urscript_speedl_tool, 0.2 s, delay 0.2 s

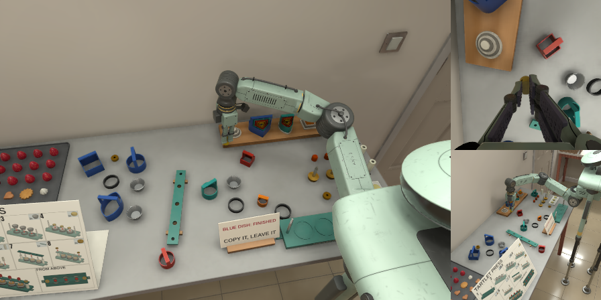R 14 852 798, 0 100 -1, 36 -1 -93, 12. Base. Camera 969, 1 76 65, 100 -1 0

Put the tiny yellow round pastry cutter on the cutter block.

speedl(in_tool([0.103, -0.154, 0.023, -0.02, -0.01, 0.31]), a=5)
rq_move(234)
set_base([0.000, 0.000, 0.00])
